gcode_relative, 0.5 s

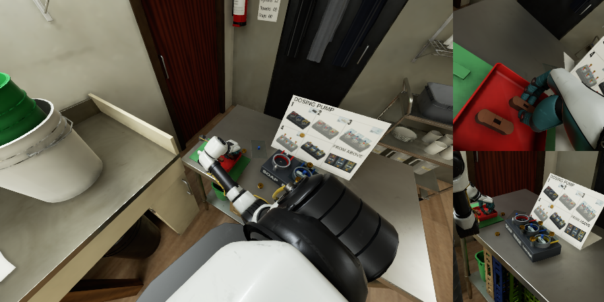R 434 -397 34, 2 -8 -100, 24 -97 8, 16, tips 16 31 124, 24 61 125, 6 61 125, -10 43 56, -22 41 51. Base. Head -40 50. Camera 50 -53 683, 49 -41 -77, -64 -77 0

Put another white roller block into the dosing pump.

G91 G1 X21.5 Y20.9 Z29.0 A-0.1 B-0.3 C33.4 S35.7
M100 (thumb) -0.1 -7.3 0.1
M100 (index) 0.0 8.2 0.1
M100 (middle) 0.0 8.3 0.2
M100 (ring) 0.2 -1.6 8.4
M100 (little) 0.2 -1.4 6.3
